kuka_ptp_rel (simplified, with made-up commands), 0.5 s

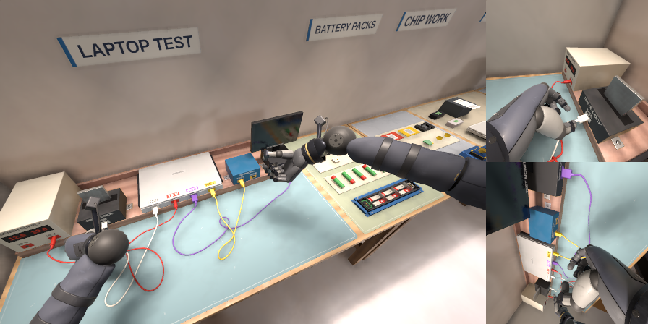R joints 81 45 -91 96 -66 44 -53, 563 -38 1059, 7 99 -11, 12 -11 -99, 15, tips 17 26 106, 17 68 108, 6 44 74, -10 40 66, -21 39 59. L joints -15 33 -3 127 -24 -101 138, 395 452 914, 64 27 -72, 40 -91 2, 11, tips 15 -29 124, 15 -65 125, 6 -44 75, -10 -40 66, -21 -39 60. Torso joints 757. Base. Camera 133 3 1473, 72 2 -69, 3 -100 0

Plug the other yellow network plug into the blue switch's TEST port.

R: PTP_REL {A1 -0.03, A2 -0.03, A3 0.01, A4 -0.06, A5 0.02, A6 0.01, A7 -0.04}
R: GRIP(14.9)
L: PTP_REL {A1 0.62, A2 -0.51, A3 -1.17, A4 -1.66, A5 -1.84, A6 0.36, A7 0.77}
L: GRIP(10.9)
